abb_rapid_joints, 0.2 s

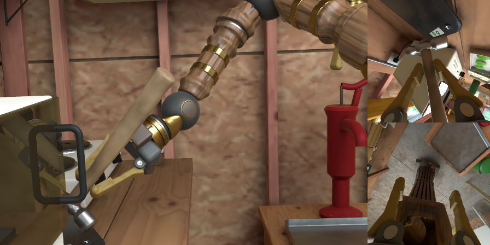R joints 125 11 85 97 123 88 -96, 364 25 289, 0 0 -100, 0 -100 0, 100. L joints 116 4 -51 115 64 19 61, 280 678 127, -15 87 -47, -59 -46 -67, 22. Torso joints 448. Camera -507 859 337, 90 -41 -15, -42 -91 -4
T_ROB_R: MoveAbsJ [125.0,10.7,84.8,97.0,123.4,87.9,-95.8], vmax, fine, tool0;
T_ROB_R: g_MoveTo 100.0;
T_ROB_L: MoveAbsJ [116.2,3.9,-50.8,115.0,64.0,18.6,60.6], vmax, fine, tool0;
T_ROB_L: g_MoveTo 22.1;
Set_torso [447.9];

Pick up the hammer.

T_ROB_R: MoveAbsJ [125.0,10.7,84.8,97.1,123.4,87.9,-95.8], vmax, fine, tool0;
T_ROB_L: MoveAbsJ [116.5,4.5,-50.4,115.5,62.4,19.4,61.7], vmax, fine, tool0;
T_ROB_L: g_MoveTo 0.1;
